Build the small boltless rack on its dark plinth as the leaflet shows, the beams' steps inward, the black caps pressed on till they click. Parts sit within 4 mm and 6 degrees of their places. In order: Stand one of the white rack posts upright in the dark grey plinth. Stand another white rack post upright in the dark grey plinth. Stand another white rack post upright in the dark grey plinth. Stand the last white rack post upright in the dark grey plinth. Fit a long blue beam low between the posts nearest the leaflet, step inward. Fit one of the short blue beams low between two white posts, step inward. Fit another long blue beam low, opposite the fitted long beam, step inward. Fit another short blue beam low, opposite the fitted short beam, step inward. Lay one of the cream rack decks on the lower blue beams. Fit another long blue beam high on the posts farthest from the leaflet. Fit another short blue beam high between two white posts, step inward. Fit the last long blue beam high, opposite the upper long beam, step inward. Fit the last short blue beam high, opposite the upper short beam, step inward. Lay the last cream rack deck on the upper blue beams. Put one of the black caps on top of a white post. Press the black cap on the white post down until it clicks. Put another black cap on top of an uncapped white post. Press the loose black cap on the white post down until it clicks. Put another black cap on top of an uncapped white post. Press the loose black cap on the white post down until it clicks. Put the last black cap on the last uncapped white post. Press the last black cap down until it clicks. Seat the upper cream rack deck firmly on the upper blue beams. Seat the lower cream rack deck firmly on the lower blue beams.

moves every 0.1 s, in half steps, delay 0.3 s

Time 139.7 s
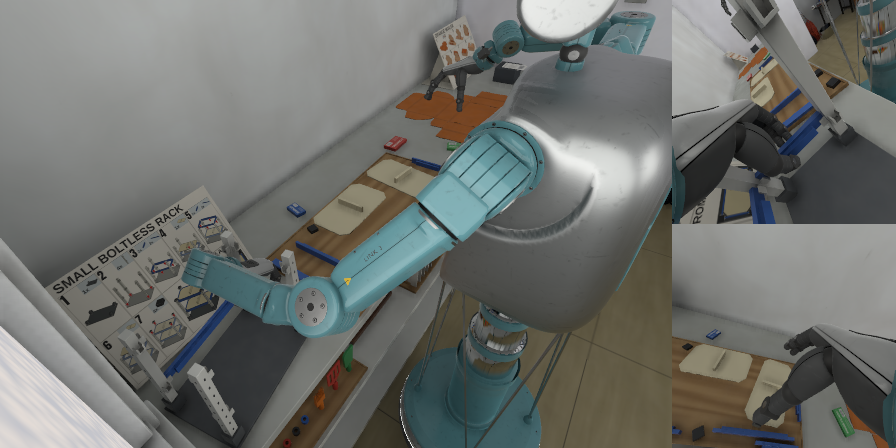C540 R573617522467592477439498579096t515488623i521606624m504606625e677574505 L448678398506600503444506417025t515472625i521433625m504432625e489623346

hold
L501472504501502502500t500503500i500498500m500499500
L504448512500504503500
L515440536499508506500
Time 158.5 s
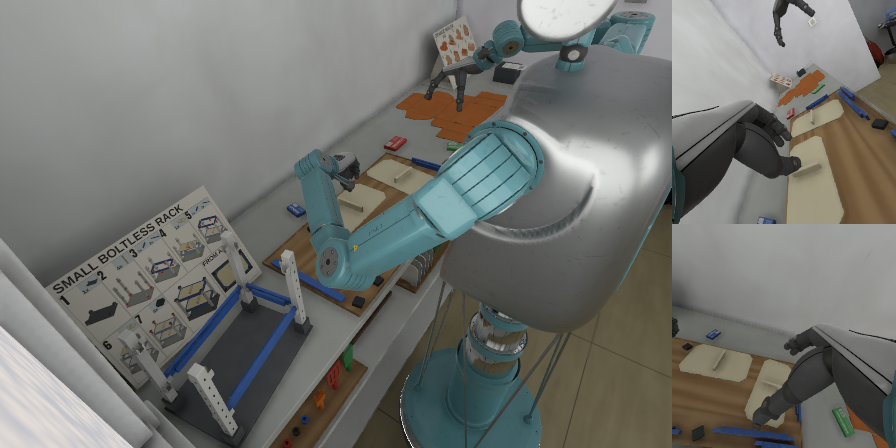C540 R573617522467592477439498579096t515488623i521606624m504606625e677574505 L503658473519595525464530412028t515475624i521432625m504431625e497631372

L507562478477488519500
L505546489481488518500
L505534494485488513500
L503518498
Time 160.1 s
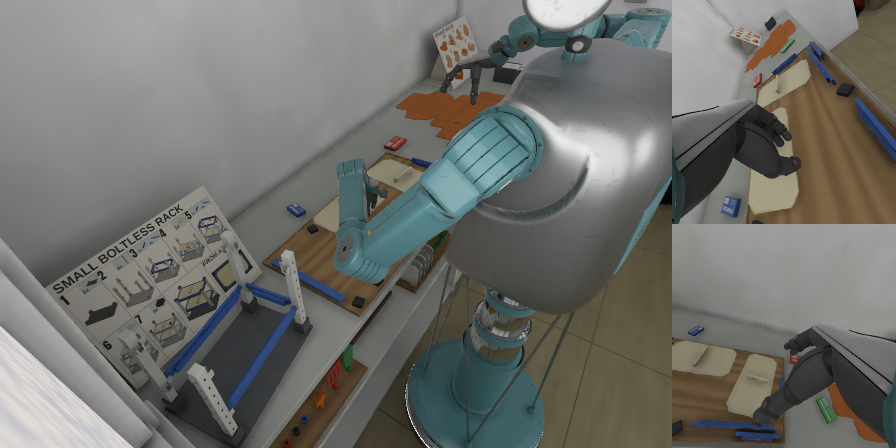C540 R594617538466592480446498584096t515488623i521606624m504606625e696574513 L521679485500600500463500407028t515475624i521432625m504431625e509635392

B506471480
B503486490
B502492494
B506485488
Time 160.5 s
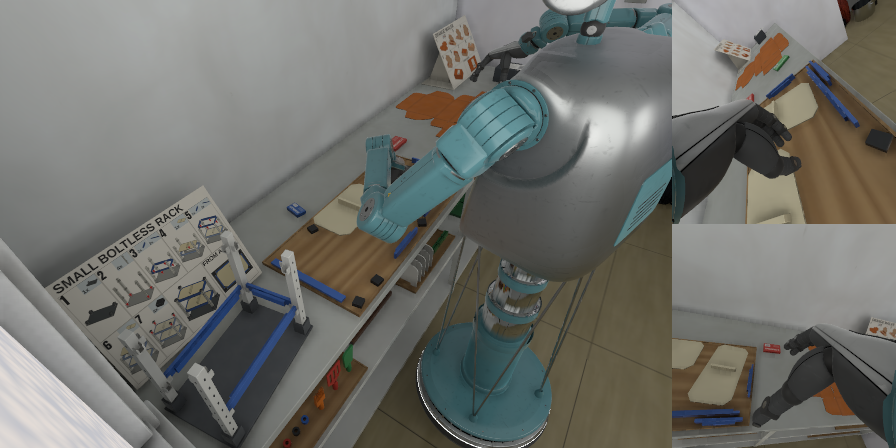C540 R619618554463591483454498589096t515488623i521606624m504606625e717574519 L541679508499600500455499411028t515475624i521432625m504431625e519635416

B512470478
B516456469
B518448464
B519447463
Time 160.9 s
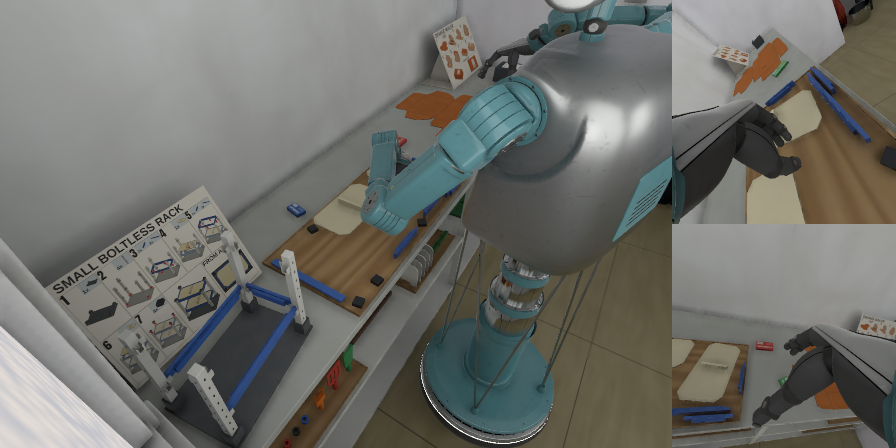C540 R626617558464592485458498591096t515488623i521606624m504606625e725574522 L547679515500600501451501413028t515475624i521432625m504431625e523635426

B518452466
B514460472
B510473481
B505488491
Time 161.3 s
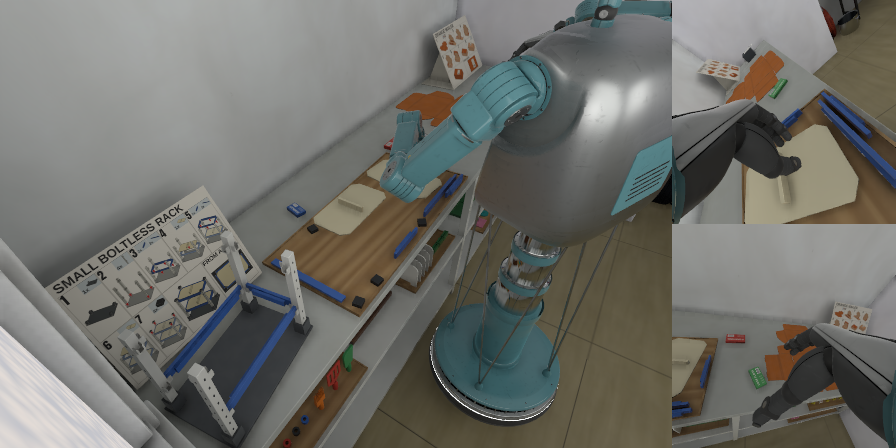C540 R655617577462592489468498595096t515488623i521606624m504606625e748574529 L572679543500600500442500418028t515475624i521432625m504431625e538635455

hold
hold
hold
hold
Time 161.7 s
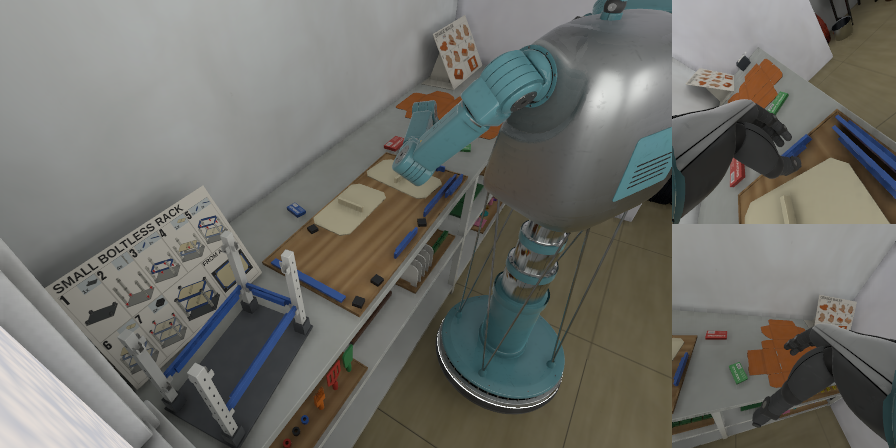C540 R665617582461592490471498596096t515488623i521606624m504606625e756574530 L580679551500600500439500421028t515475624i521432625m504431625e543635465

hold
hold
L496512522
L495524548
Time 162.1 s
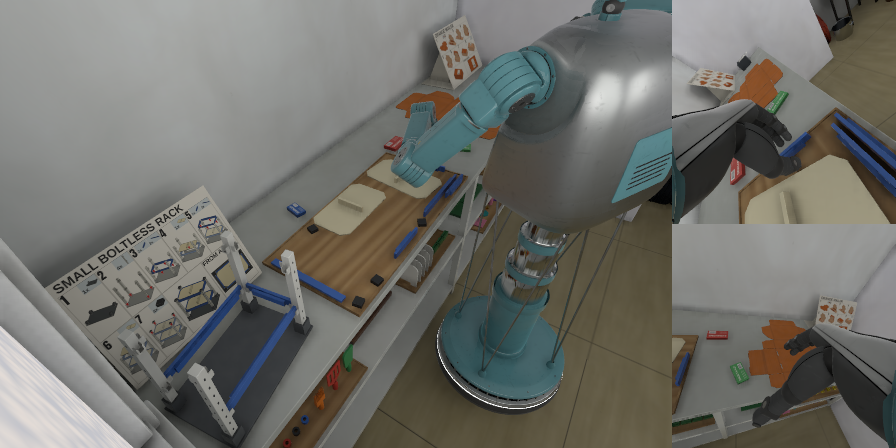C540 R664617582461592490471498596096t515488623i521606624m504606625e756574530 L580679550500600500439500420028t515475624i521432625m504431625e543635464

L493532563500498500500
L493534566
L495528552
L497518537
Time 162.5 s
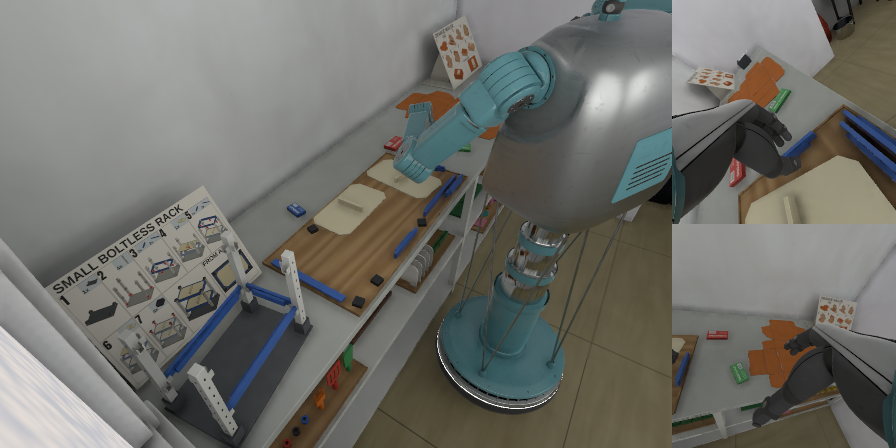C540 R664617582461592490471498596096t515488623i521606624m504606625e756574530 L579683559500600500440500420028t515475624i521432625m504431625e546634471

L498510521
L498506511
hold
hold
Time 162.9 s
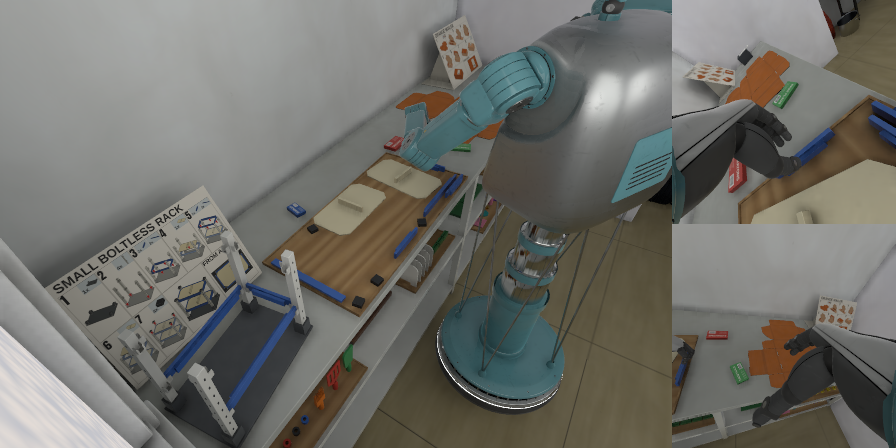C540 R664617582461592490471498596096t515488623i521606624m504606625e756574530 L578688567500600500440500420028t515475624i521432625m504431625e551631479

hold
L497516500500498500500
L497534500
L499542498
L500540500
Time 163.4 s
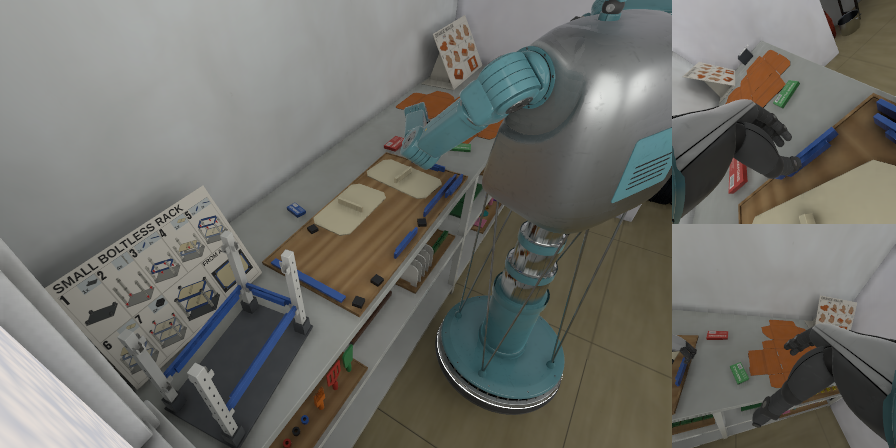C540 R664617582461592490471498596096t515488623i521606624m504606625e756574530 L578688568500600500440500420028t515475624i521432625m504431625e552631480

L500532500
L500524500
L500514500
hold
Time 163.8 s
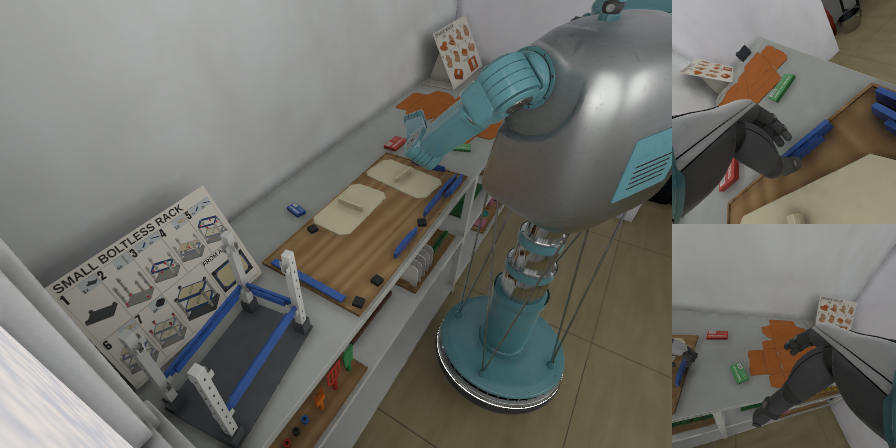C540 R664617582461592490471498596096t515488623i521606624m504606625e756574530 L578697568500600500441500420028t515475624i521432625m504431625e555632481

L500502500
hold
L500500500
hold
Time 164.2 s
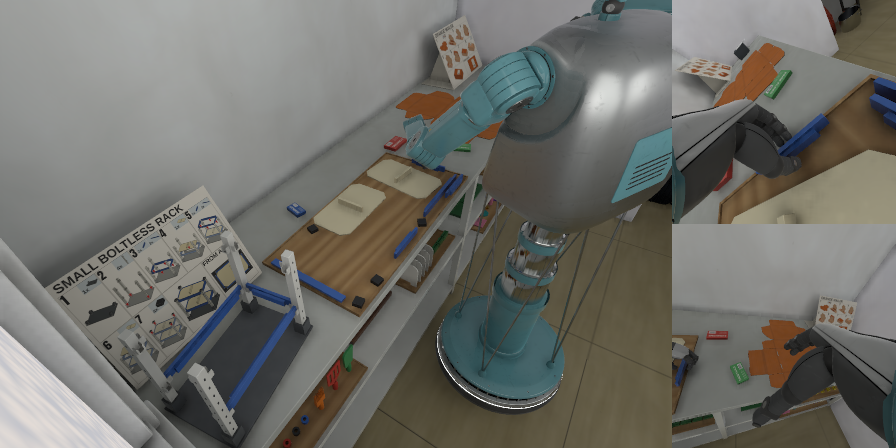C540 R664617582461592490471498596096t515488623i521606624m504606625e756574530 L578699568500600500441500419028t515475624i521432625m504431625e556632481

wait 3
Lt500491500i500510500m500511500
hold
hold
Lm501510499
Lt500497500i500503500m501513497
Lt500495499i500505499m501514496
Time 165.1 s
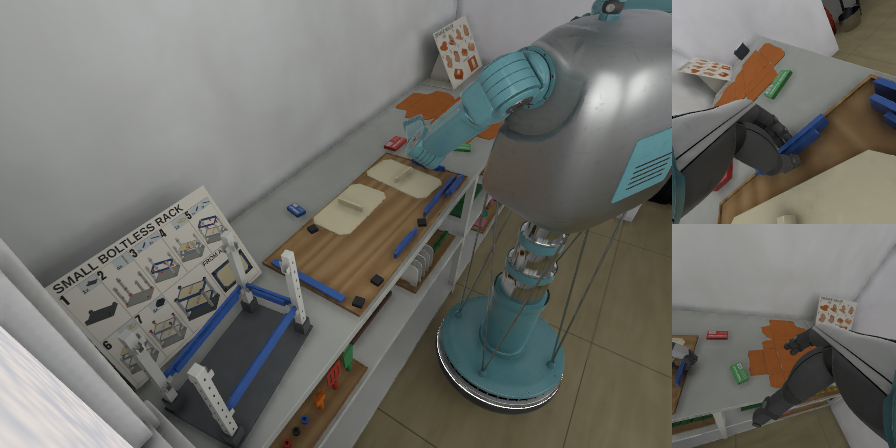C540 R664617582461592490471498596096t515488623i521606624m504606625e756574530 L578699568500600500441500420015t515468625i521439626m504437626e556632481

Lt500494498i500506498
Lt500492498i500507498
Lt499488497i499505498
Lt499485496
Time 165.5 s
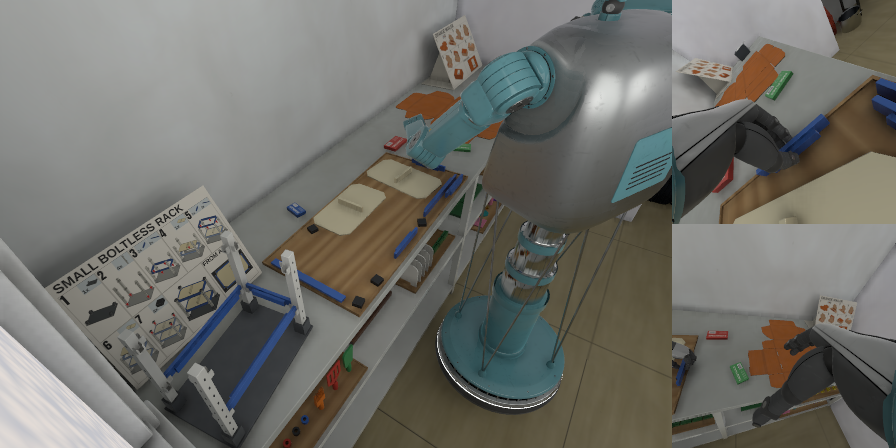C540 R664617582461592490471498596096t515488623i521606624m504606625e756574530 L578699568500600500441500420011t516469625i521442625m504444626e555632481

hold
hold
L500476500500498500500
L498452497500496500500
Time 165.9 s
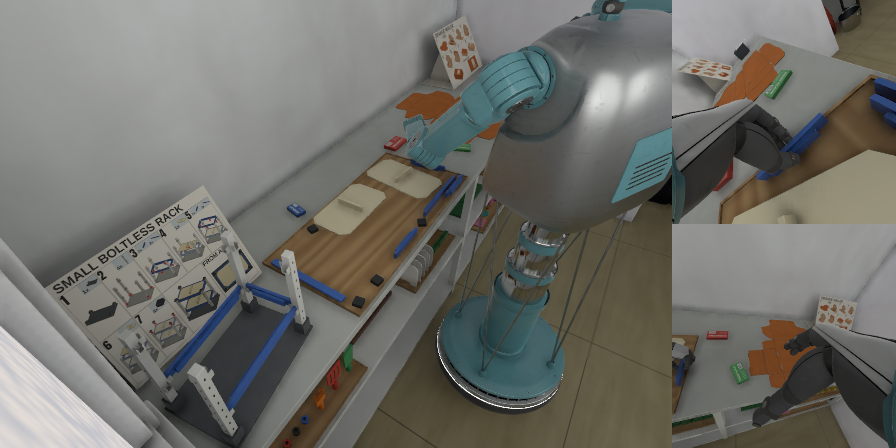C540 R664617582461592490471498596096t515488623i521606624m504606625e756574530 L578699568500600500441500419010t515469625i521443625m504444626e555632481

L490446493500488500500
L481456484497480500500
L469460473497470500500
L457460464498464501500
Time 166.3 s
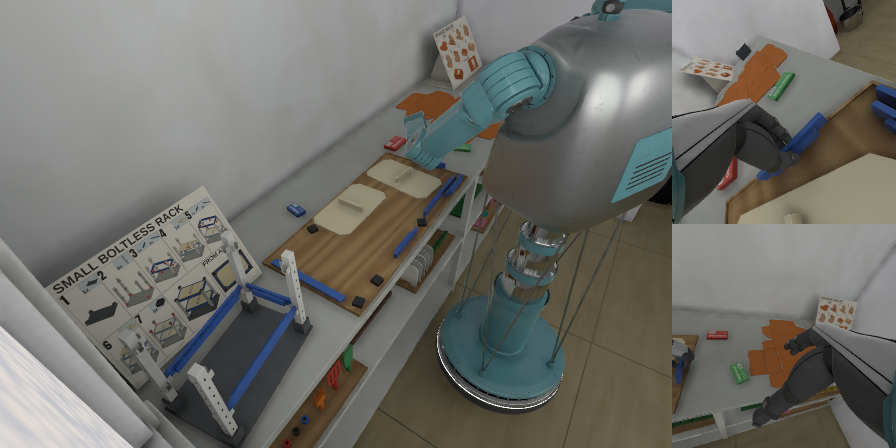C540 R664617582461592490471498596096t515488623i521606624m504606625e756574530 L577693567500600500442500418010t515468625i521442625m504444626e552632478

L445454453498462501500
L437450446497460500500
L432446442497460500500
L432444442497460500500
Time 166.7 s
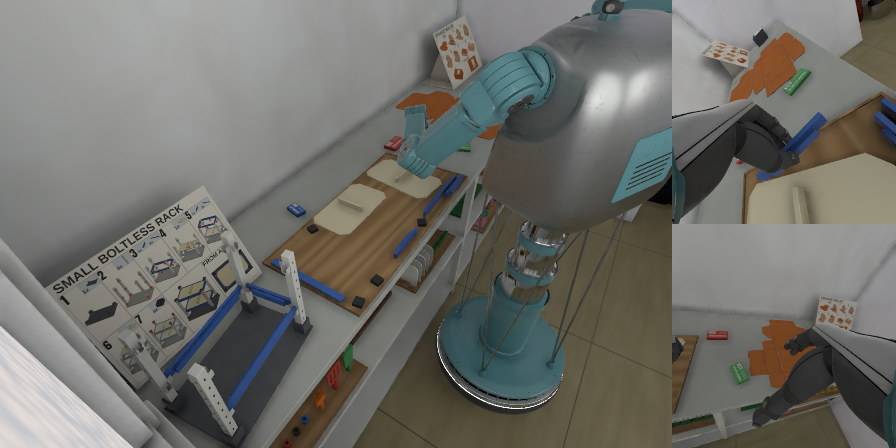C540 R664617582461592490471498596096t515488623i521606624m504606625e756574530 L570684561499600499462499408010t515468625i521442625m504444626e545635468

L434444444497460502500
L439450448497462502500
L446458455496464501500
L456464465497466500500
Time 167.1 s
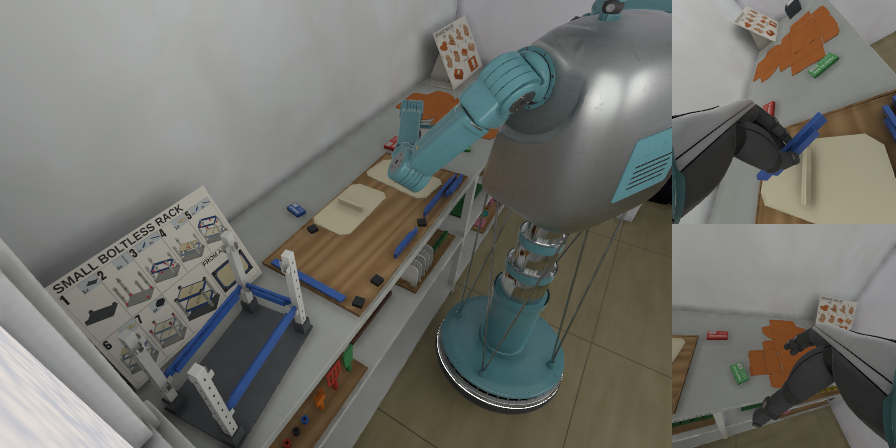C540 R664617582461592490471498596096t515488623i521606624m504606625e756574530 L556673549500600497490497400010t515468625i521442625m504444626e538634455

L468474476498470501500
L481484484498478501500
L491494491498488501500
hold
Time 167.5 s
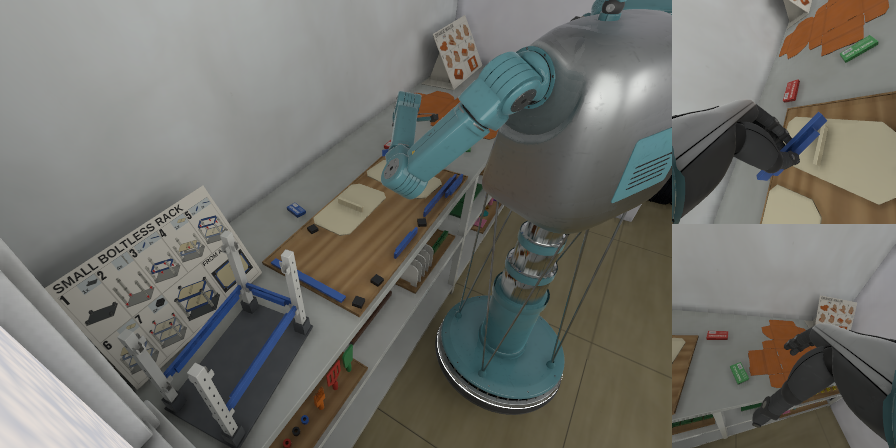C540 R664617582461592490471498596096t515488623i521606624m504606625e756574530 L545664540500600496516496401010t515468625i521442625m504444626e535633449

hold
hold
B498504503
B494514511
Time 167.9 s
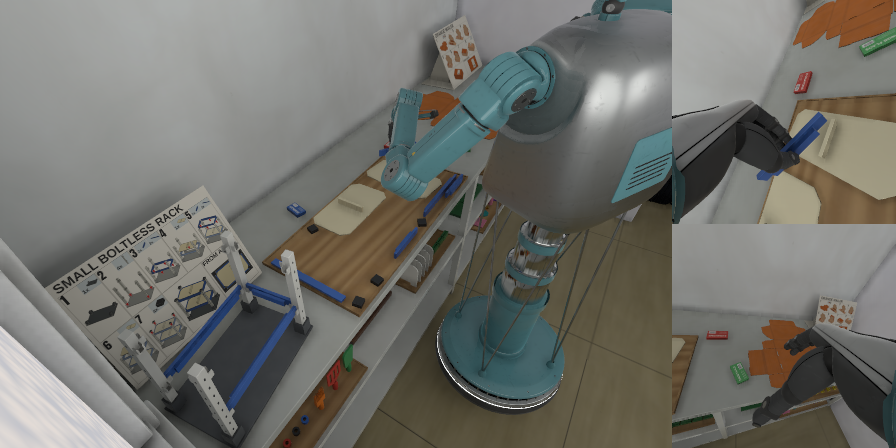C540 R664617582461592490471498596096t515488623i521606624m504606625e756574530 L543663538500600495524495403010t515468625i521442625m504444626e535633448

B488528521
L494500495 B482541530
B478549536
B478551538
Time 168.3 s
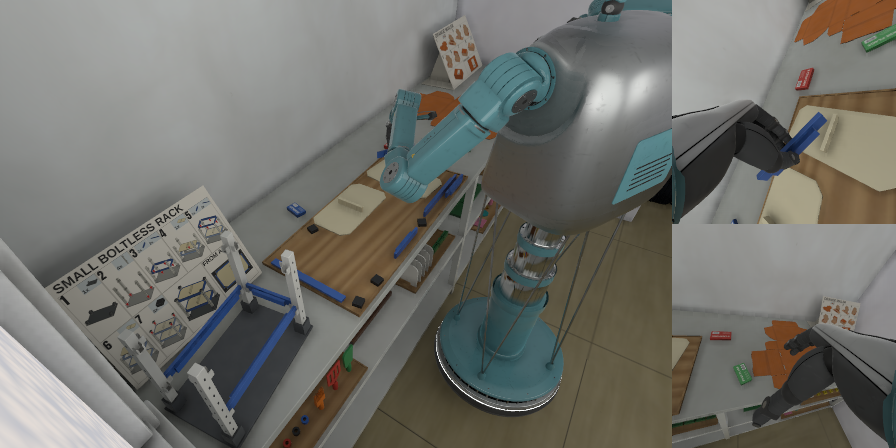C540 R657618578461591488468499595096t515488623i521606624m504606625e749574529 L537663531500600495527495404010t515468625i521442625m504444626e531633440

B479547535
B483539529
B488527521
B494512510
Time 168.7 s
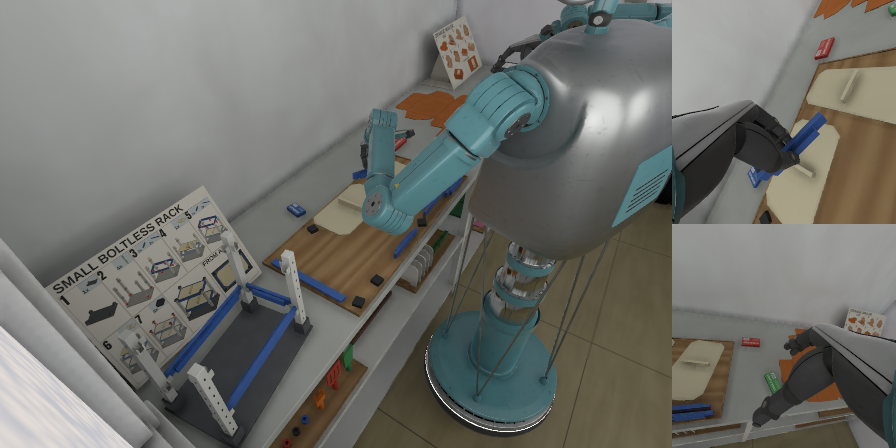C540 R628617560463592485458498591096t515488623i521606624m504606625e726574522 L514663500501600495537495407010t515468625i521442625m504444626e519633410

B498508506
B497517513
B493532524
B489546533
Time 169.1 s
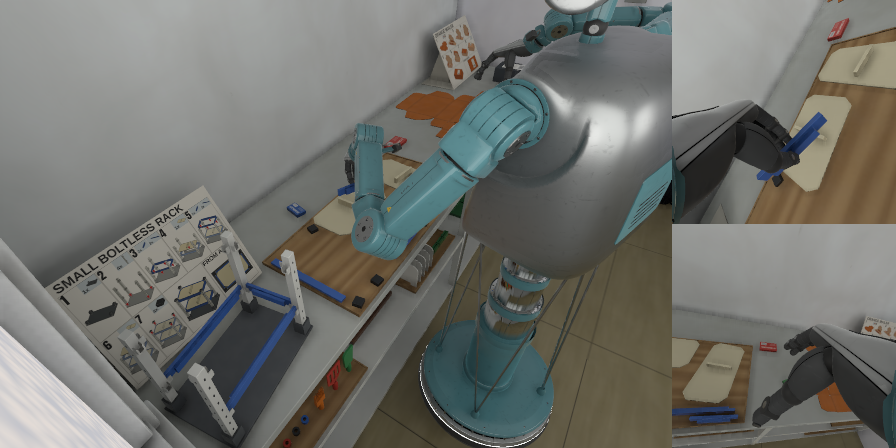C540 R618617553464592483454498589096t515488623i521606624m504606625e717574519 L507663488501600495541495409010t515468625i521442625m504444626e515633398

B487553538
B487554539
B488549535
B490539528
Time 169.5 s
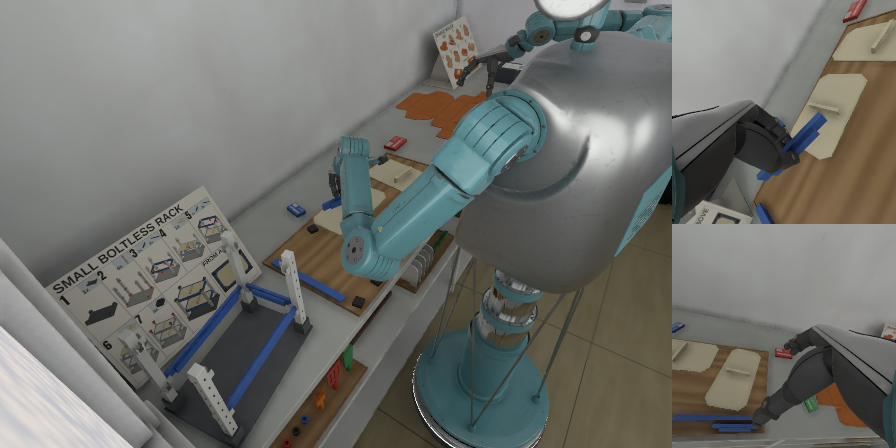C540 R594617538466592480446498584096t515488623i521606624m504606625e696574514 L489663463502600495550495413010t515468625i521442625m504444626e506633375

B494526519
hold
hold
hold
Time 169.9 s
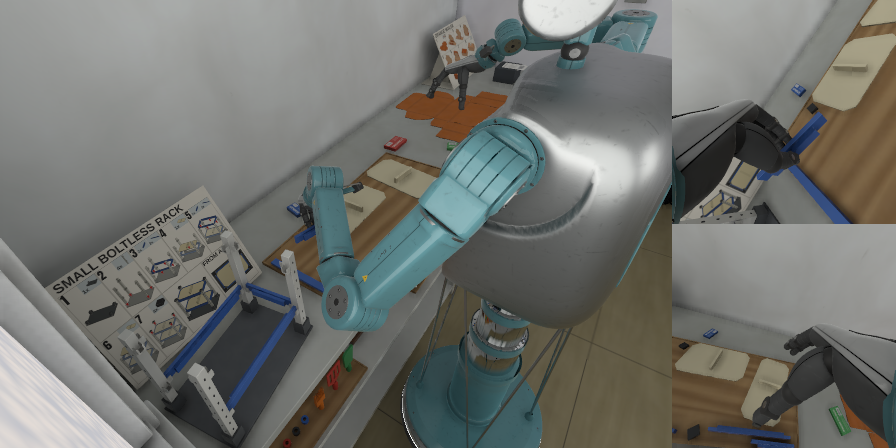C540 R572617521468592477439498579096t515488623i521606624m504606625e677574507 L475663437502600496557496418010t515468625i521442625m504444626e500633351

hold
hold
hold
hold
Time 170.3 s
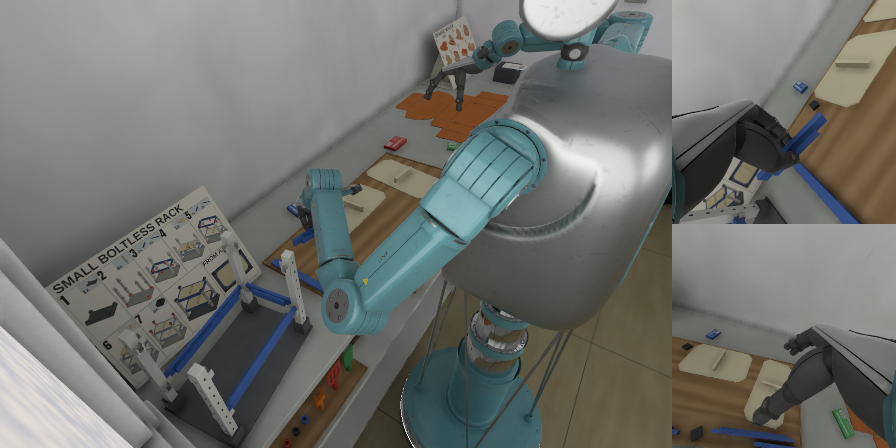C540 R573617522467592477439498579096t515488623i521606624m504606625e677574507 L476663438502600495557495418010t515468625i521442625m504444626e500633351

hold
hold
hold
hold
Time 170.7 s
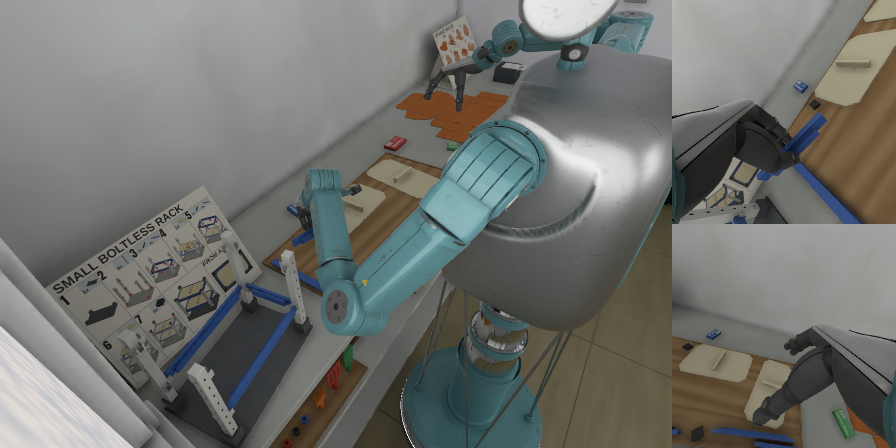C540 R573617522468592477439498579096t515488623i521606624m504606625e677574507 L476663438502600495557495418010t515468625i521442625m504444626e500633351

L494488492497492500500
L490474483496482501500
L483464473493474500500
L477466465493468500500
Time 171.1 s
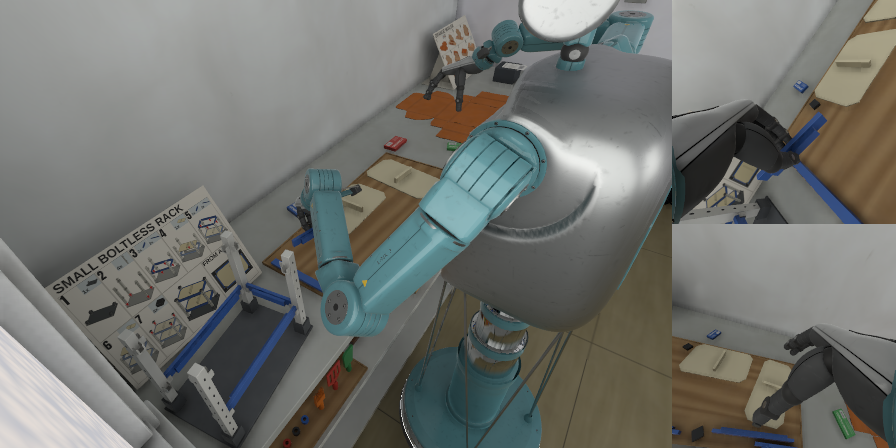C540 R573617522468592477439498579096t515488623i521606624m504606625e677574507 L475662437502600495559495419010t515468625i521442625m504444626e500633351

L469470456491464501500
L465474447491464501500
L459474436493464500500
L454474425496462501500
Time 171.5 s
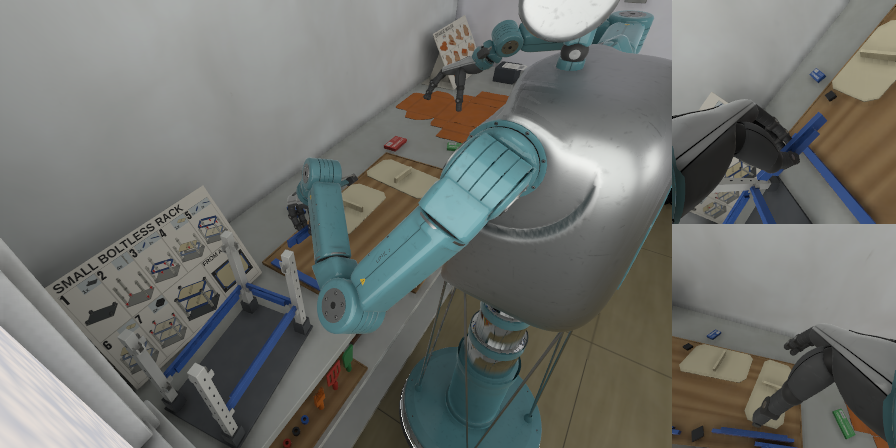C540 R573617522468592477439498579096t515488623i521606624m504606625e677574507 L469654429503599490577491437010t515468625i521442625m504444626e498632351

L449474418496462501500
L448476412496462501500
L446476410497462502500
L445480409498462501500
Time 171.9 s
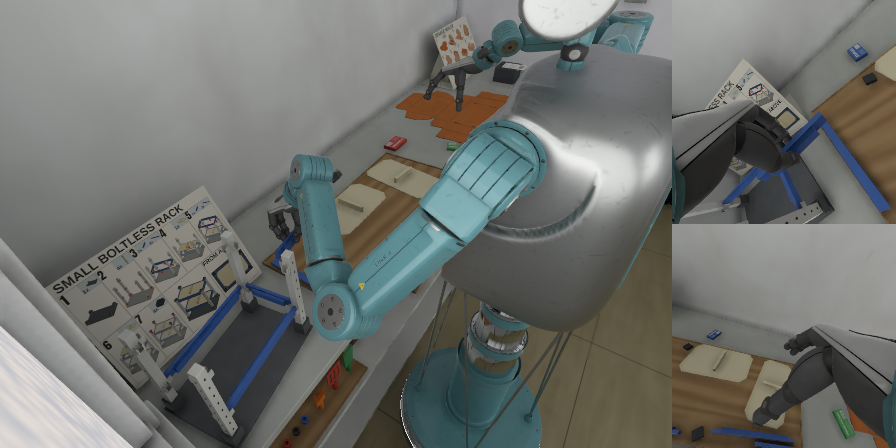C540 R573617522468592477439498579096t515488623i521606624m504606625e677574507 L461650415506599488590490457010t515468625i521442625m504444626e496629345

L445482409498462501500
L445486409500462503500
L448490412500462503500
L450494415501462502500
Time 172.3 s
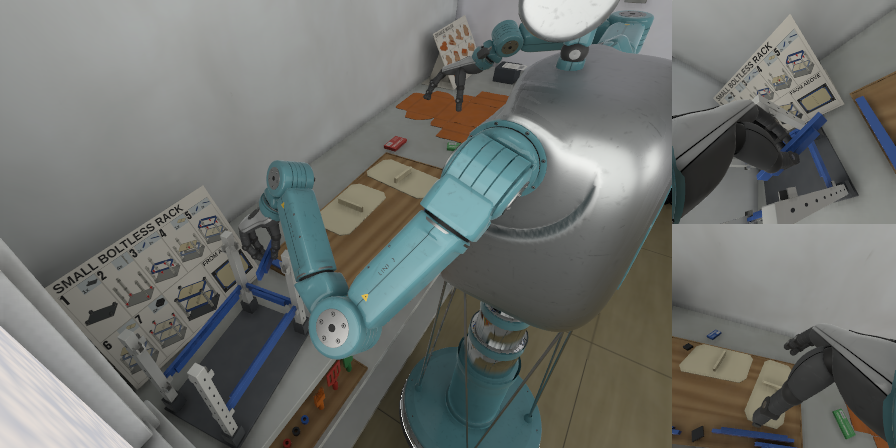C540 R573617522467592477439498579096t515488623i521606624m504606625e677574507 L450645396509599489598490484010t515468625i521442625m504444626e496625336

L452498419501462502500
L455504422501462504500
L458508427501462504500e503492480
L460512433502462503500e502494486
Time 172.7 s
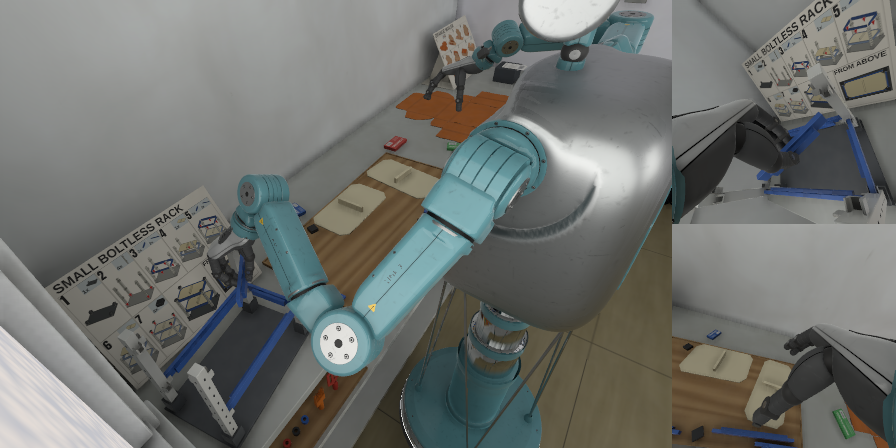C540 R573617522467592477439498579096t515488623i521606624m504606625e677574507 L439644378510599493599491511010t515468625i521442625m504444626e497623329

L463514438502462503500
L467520443502462503500
L471528449501462502500
L475532454502462503500
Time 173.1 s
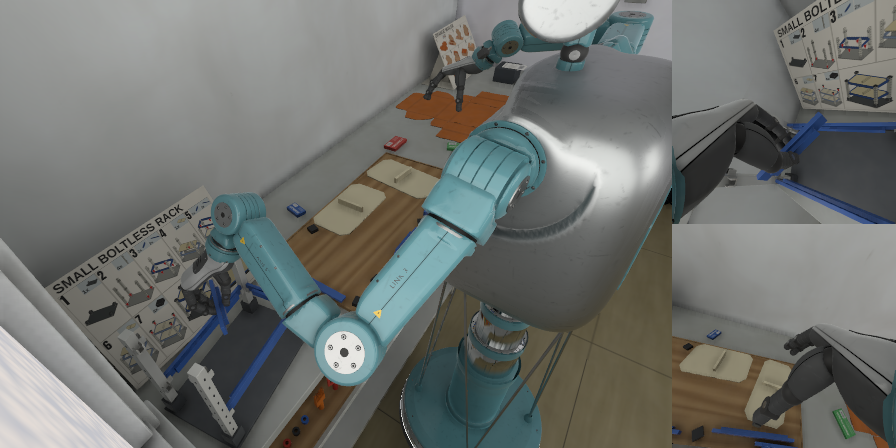C540 R573617522468592477439498579096t515488623i521606624m504606625e677574507 L431646364509600498592492538010t515468625i521442625m504444626e498622326

L479532456501462504500
L483534456501462504500
L486538459501462502500
L488544462501464502500
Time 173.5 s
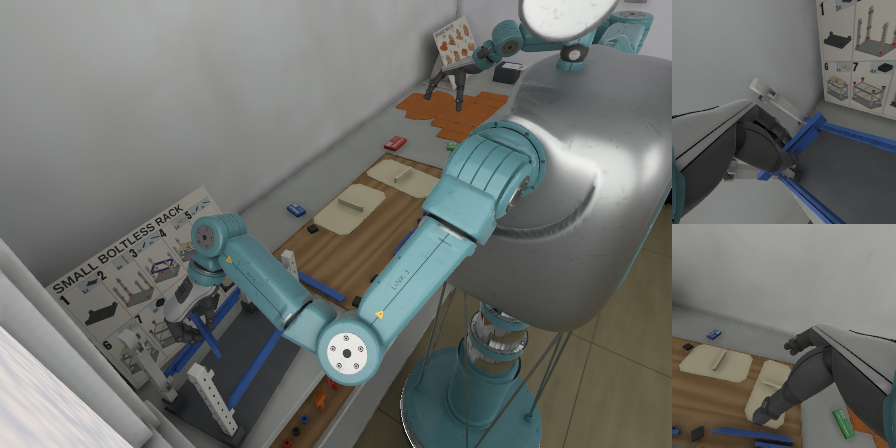C540 R573617522468592477439498579096t515488623i521606624m504606625e677574507 L425652353507600502578493562010t515468625i521442625m504444626e499624328

L491550470500468503500
L493556476500472503500
L495548486500482503500
L497536495498492501500
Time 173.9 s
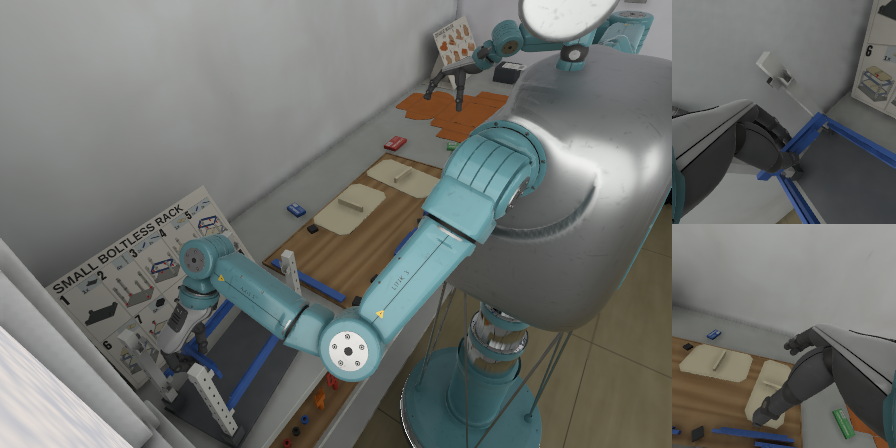C540 R573617522468592477439498579096t515488623i521606624m504606625e677574507 L422661346505600504560493580010t515468625i521442625m504444626e499626331

L499522498
L500512500500498500500
L502506499
L500502500
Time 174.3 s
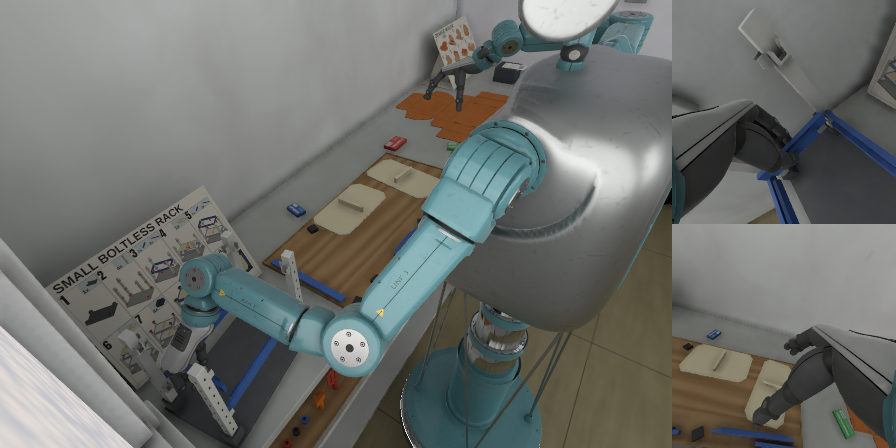C540 R573617522468592477439498579096t515488623i521606624m504606625e677574507 L422670344504600504553494585010t515468625i521442625m504444626e500628334

hold
hold
hold
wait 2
L500502493499492498500
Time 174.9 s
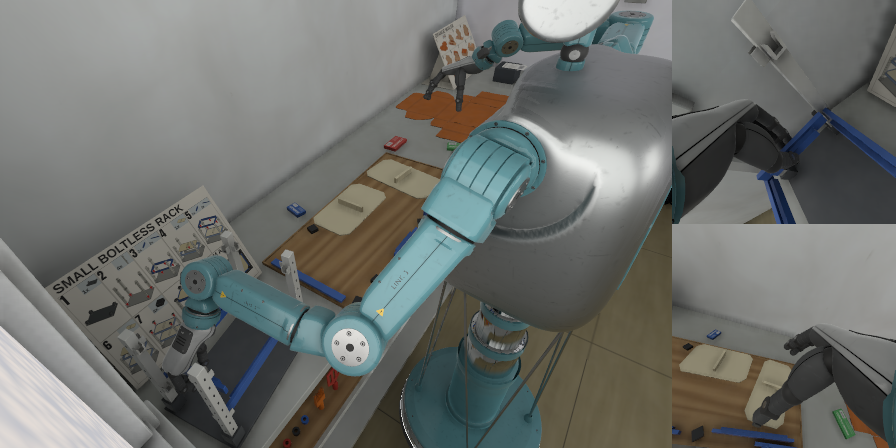C540 R573617522468592477439498579096t515488623i521606624m504606625e677574507 L422670344504600504552494585010t515468625i521442625m504444626e500628334

L497502485498484497500
L493506480498484497500
L488506479499486498500
L487504485499492498500
L488502494
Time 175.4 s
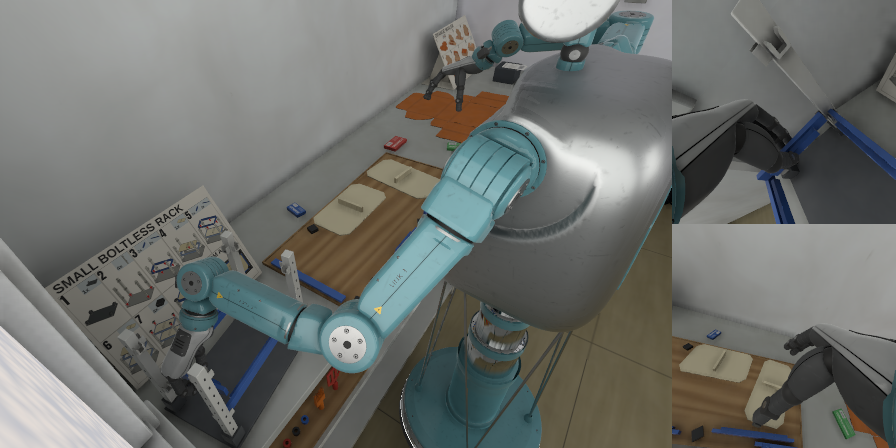C540 R573617522468592477439498579096t515488623i521606624m504606625e677574507 L421671341506600503545494589010t515468625i521442625m504444626e498628336

L492502496500504500500
L495502493501510504500
L496502491501514504500
L496502491501514504500
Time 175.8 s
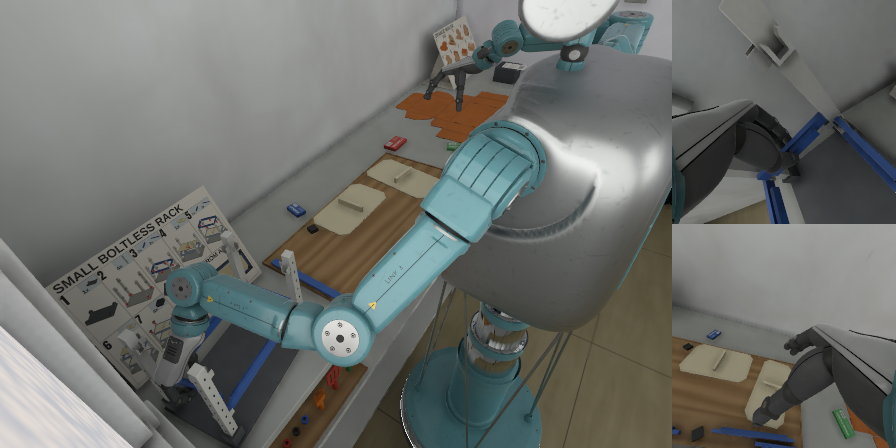C540 R573617522468592477439498579096t515488623i521606624m504606625e677574507 L419672339506600503542494590010t515468625i521442625m504444626e496626337

L497502492502512503500e509496479
L499502491501508502500
L500502493501504502500
hold
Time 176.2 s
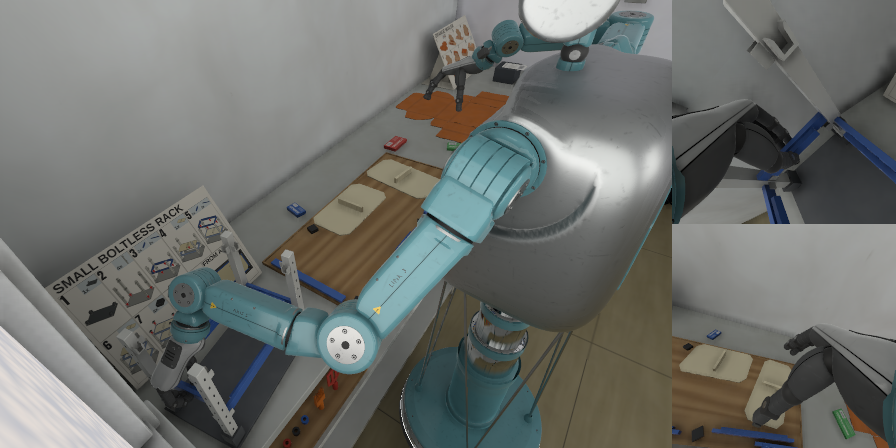C540 R573617522468592477439498579096t515488623i521606624m504606625e677574507 L418672337504600504551495586010t515468625i521442625m504444626e499626333

L500500500500502500500
L500500500
hold
hold
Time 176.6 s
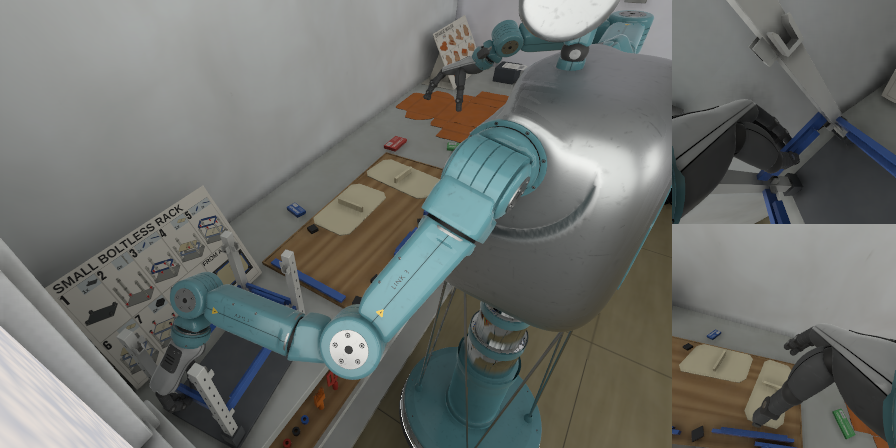C540 R573617522468592477439498579096t515488623i521606624m504606625e677574507 L418673336503600504553495585010t515468625i521442625m504444626e499626332

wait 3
L500504500503500500500
L500510500504500499500
L502512499
L500512500
L500512500
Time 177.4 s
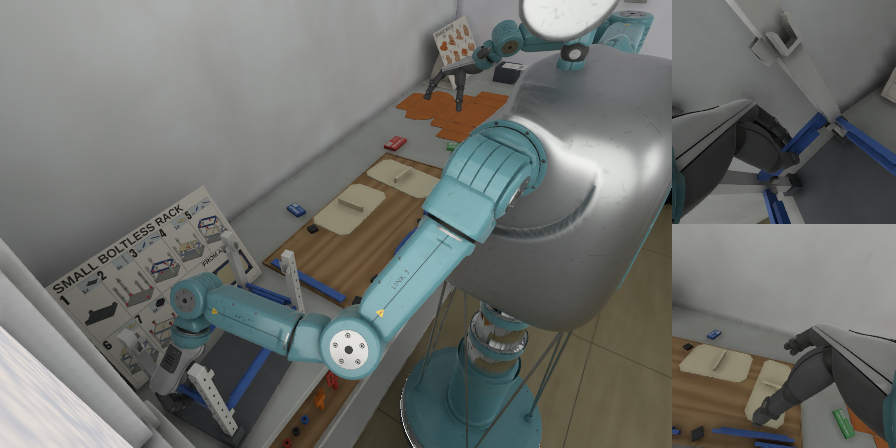C540 R573617522468592477439498579096t515488623i521606624m504606625e677574507 L418673336503600505553494584010t515468625i521442625m504444626e500626332

L500514500498500501500
L500514500
L500512500
hold
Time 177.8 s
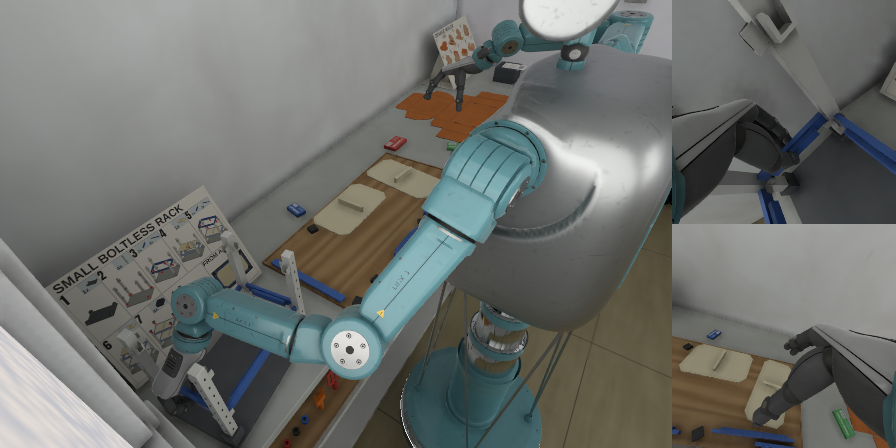C540 R573617522468592477439498579096t515488623i521606624m504606625e677574507 L418676336504600506553493584010t515468625i521442625m504444626e500627332

L500502500
hold
hold
hold
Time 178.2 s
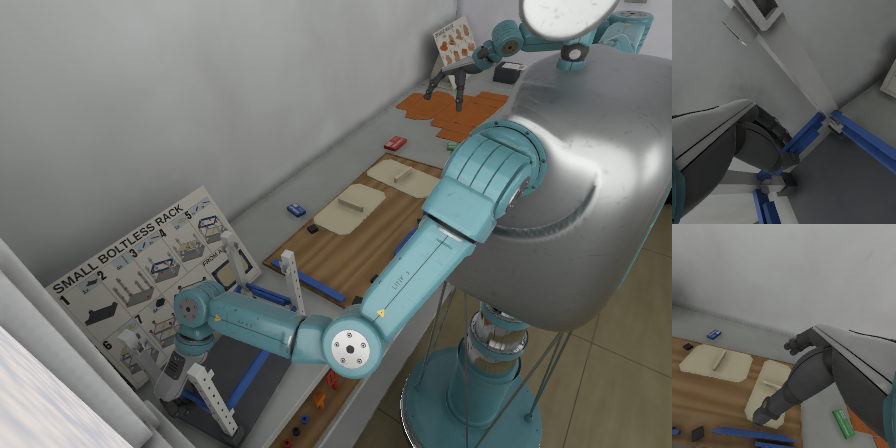C540 R573617522468592477439498579096t515488623i521606624m504606625e677574507 L418678336503600505553494584010t515468625i521442625m504444626e500627333

Lt499512499i500489500m500487500
Lt499519498i499489500m501488499
Lt500518497i498489499m501488498
Lt500508499i500493499m500492499
Lt500494501i501499500m499498500
Lt500490502i502501501m499501501
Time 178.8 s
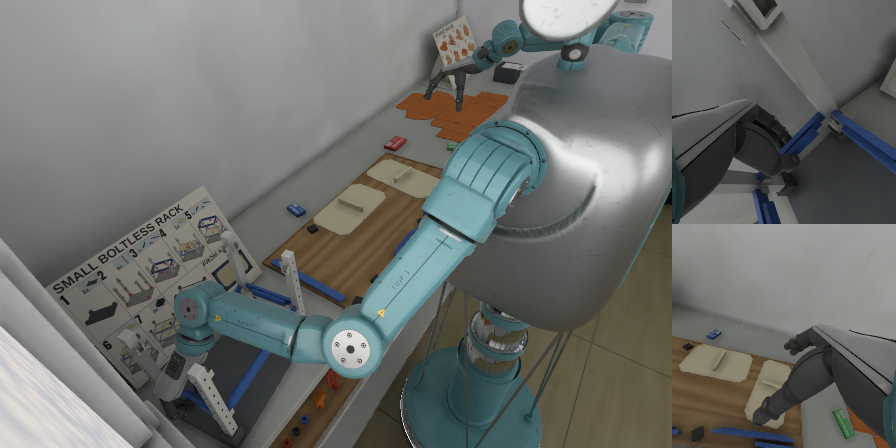C540 R573617522468592477439498579096t515488623i521606624m504606625e677574507 L418678336503600505553494584030t515479624i520434625m505435625e500627333

Lt500490501i501503501
hold
hold
Lt500498500
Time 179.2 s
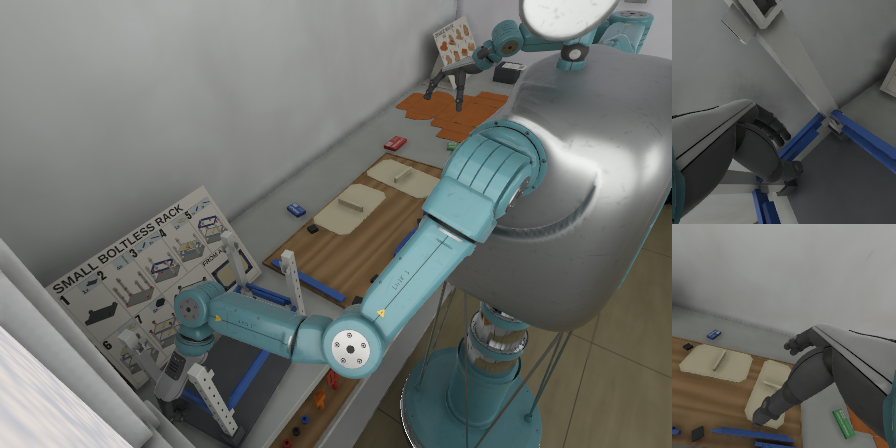C540 R573617522468592477439498579096t515488623i521606624m504606625e677574507 L418678336503600505553494584031t515477624i521431625m504431625e500627333

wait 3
L499500498
L498500497
L498500497
L498500497
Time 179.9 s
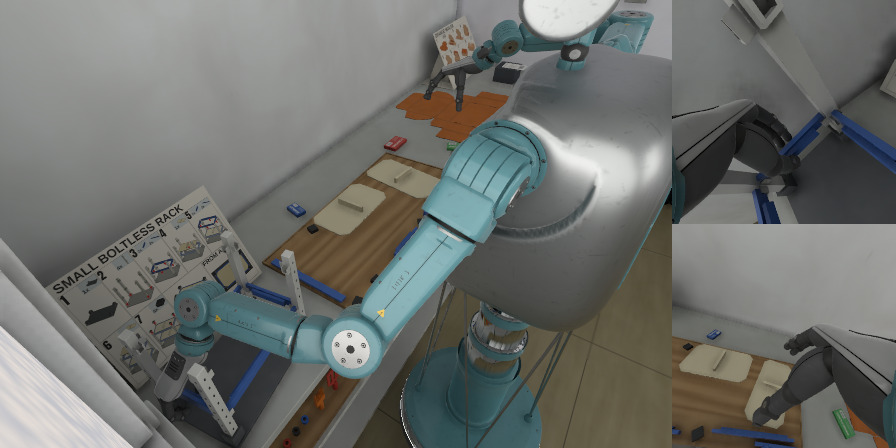C540 R573617522468592477439498579096t515488623i521606624m504606625e677574507 L418678336503600505553494584025t515473624i521433625m504432625e500627333

hold
hold
L501500502
L502500503t500499500
